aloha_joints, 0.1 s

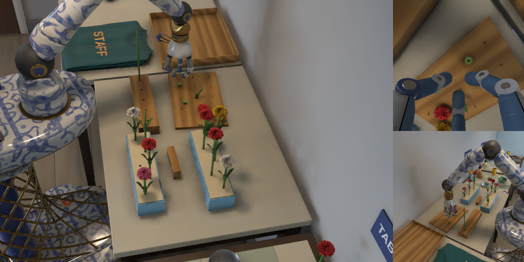R joints 8 40 9 97 -8 44 10, 549 -15 97, -1 0 -100, 100 -10 -1, 21, tips 0 -19 147, 16 9 147, -16 9 147. Torso joints 566. Base. Camera -184 -1195 1225, 40 57 -72, 84 -54 4
[0.140, 0.704, 0.150, 1.693, -0.147, 0.764, 0.181, 0.15, 0.000, -0.019, 0.147, 0.016, 0.009, 0.147, -0.016, 0.009, 0.147, 0.566, 0.000, 0.000, 0.000]

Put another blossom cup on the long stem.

[0.104, 0.761, 0.144, 1.653, -0.151, 0.740, 0.212, 0.15, 0.000, -0.019, 0.147, 0.016, 0.009, 0.147, -0.016, 0.009, 0.147, 0.566, 0.000, 0.000, 0.000]
